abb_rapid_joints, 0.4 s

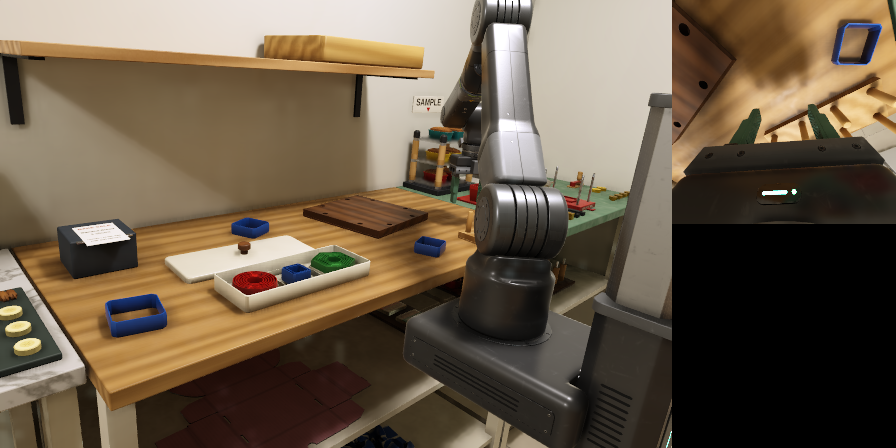R joints 43 47 70 0 63 -13, 441 -439 945, 0 1 -100, -50 -86 -1, 68. Torso joints 471. Base. Camera -310 741 1270, 70 -65 -30, -66 -75 6
MoveAbsJ [42.8,47.2,70.3,0.5,62.8,-12.9], vmax, fine, tool0;
g_MoveTo 67.7;
Set_torso [471.1];
Set_base [0.0,0.0,0.0];

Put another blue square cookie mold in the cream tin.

MoveAbsJ [48.4,56.8,52.3,0.1,71.1,-13.7], vmax, fine, tool0;
Set_base [0.0,0.2,0.0];
